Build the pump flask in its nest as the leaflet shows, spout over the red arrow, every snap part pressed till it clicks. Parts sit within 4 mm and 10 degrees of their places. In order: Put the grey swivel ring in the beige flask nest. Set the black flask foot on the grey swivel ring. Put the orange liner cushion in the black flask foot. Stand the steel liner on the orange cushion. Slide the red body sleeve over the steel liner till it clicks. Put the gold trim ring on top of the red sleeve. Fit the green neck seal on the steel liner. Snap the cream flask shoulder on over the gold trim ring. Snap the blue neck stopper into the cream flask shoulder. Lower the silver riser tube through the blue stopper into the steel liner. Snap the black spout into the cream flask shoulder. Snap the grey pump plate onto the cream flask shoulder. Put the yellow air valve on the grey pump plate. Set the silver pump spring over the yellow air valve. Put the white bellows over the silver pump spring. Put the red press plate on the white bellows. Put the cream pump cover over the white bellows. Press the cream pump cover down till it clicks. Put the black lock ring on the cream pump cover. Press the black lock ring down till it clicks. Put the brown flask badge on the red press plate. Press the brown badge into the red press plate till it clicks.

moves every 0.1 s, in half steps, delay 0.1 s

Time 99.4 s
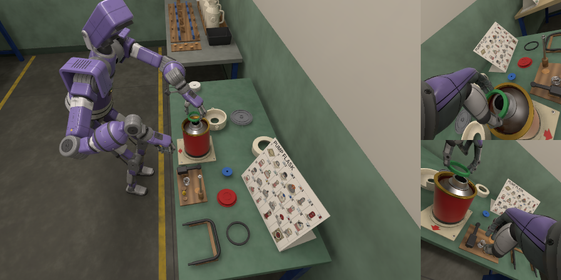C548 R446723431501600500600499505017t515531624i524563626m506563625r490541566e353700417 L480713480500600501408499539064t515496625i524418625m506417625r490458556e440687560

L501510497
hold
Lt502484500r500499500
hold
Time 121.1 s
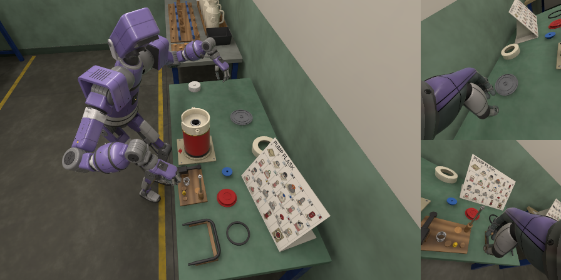C548 R457723390501600500598499481017t515531624i524563626m506563625r490541566e363700400 L518723581500600499415500552025t515473624i524433626m506434625r490460566e437710617

R540484518498490485500t500488500i499511499m500512500
R563482531496484479500t500484501i500516500m500516501
R582488543497482476500t500482500i500517500m500517500
R589498547498482478500t500482500i500517500m500517500
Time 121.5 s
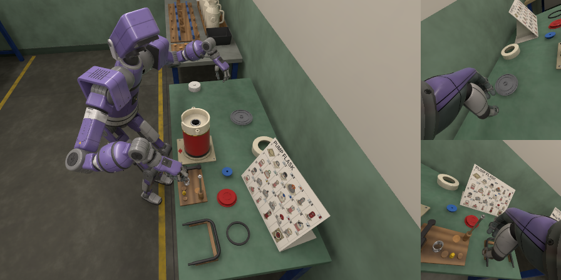C548 R465720394510599498599490488040t515520624i524574625m506575625r490541566e367702400 L518723581500600499415500552025t515473624i524433626m506434625r490460566e438710617

R590508552499482479500
R586520554501484483500
R585530555501486487500
R583542556499488491500
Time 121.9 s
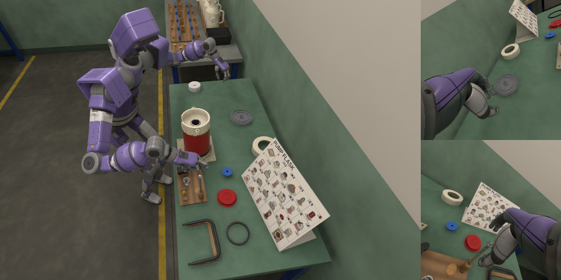C548 R485722405524597500597476501073t515503624i524591625m506591625r490541566e381709402 L518723581500600499415500552025t515473624i524433626m506434625r490460566e438710617

R578548555500488496500e568542540
R574556557500490500500e569538541
R571564557499492503500
R568570554500494507500
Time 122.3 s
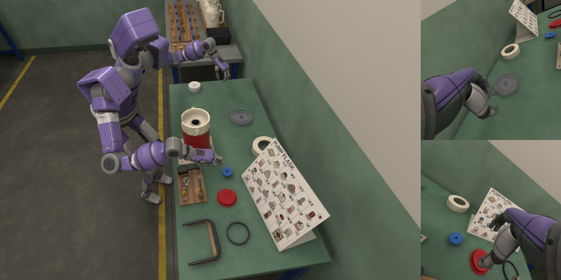C548 R502731417527596502596473509074t515502624i524591625m506592625r490541566e396717410 L518723581500600500415500552025t515473624i524433626m506434625r490460566e438710617

R561572551499494513500
R558578551498496515500
R554584548498498520500
R546584542496500524500
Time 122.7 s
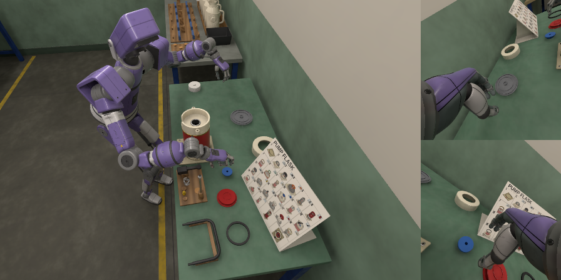C548 R515747429518598503597482514074t515502624i524591625m506592625r490541566e411721419 L518723581500600499415500552025t515473624i524433626m506434625r490460566e438710617

R537584536494500525500
R522574524497500518500
R509556511499502510500
R501530502
